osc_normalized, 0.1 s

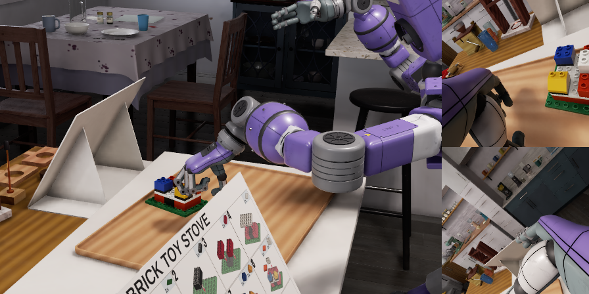R 496 -248 417, 28 94 -20, 94 -31 -12, 96, tips 15 -12 123, 21 106 124, 4 106 125, -13 107 122. L 593 261 74, 0 0 -100, -91 -41 1, 26, tips 16 -18 107, 16 -75 107, 7 -43 74, -10 -40 66. Base. Camera 190 1570 680, 25 -91 -33, -96 -28 3

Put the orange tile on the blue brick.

[0.000, 0.000, 0.000, 0.000, 0.000, 0.000, -1.00, 0.000, 0.000, 0.000, 0.000, 0.000, 0.000, 0.000, 0.000, 0.000, 0.000, 0.000, 0.000, -0.046, 0.060, -0.026, 0.004, 0.000, -0.118, 0.45, 0.000, 0.000, 0.000, 0.000, 0.000, 0.000, -0.007, 0.000, -0.001, 0.000, 0.000, 0.000, 0.000, 0.000, 0.000]
